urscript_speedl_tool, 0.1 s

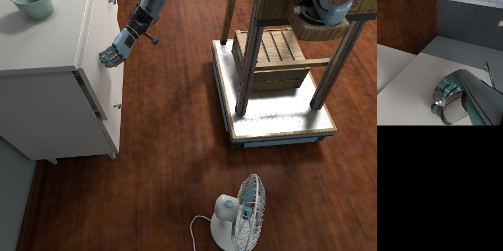R -318 716 749, -88 48 -8, 9 0 -100, 24, tips 16 27 123, 23 68 126, 4 63 125, -12 61 121, -28 63 109. Camera 1307, 0 85 53, 100 0 0

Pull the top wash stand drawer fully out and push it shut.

speedl(in_tool([-0.030, -0.001, 0.049, 0.00, 0.00, 0.00]), a=5)
rq_move(232)
set_thumb([0.000, 0.000, 0.000])
set_index([0.000, 0.000, 0.000])
set_middle([0.000, 0.000, 0.000])
set_ring([0.000, 0.000, 0.000])
set_little([0.000, 0.000, 0.000])
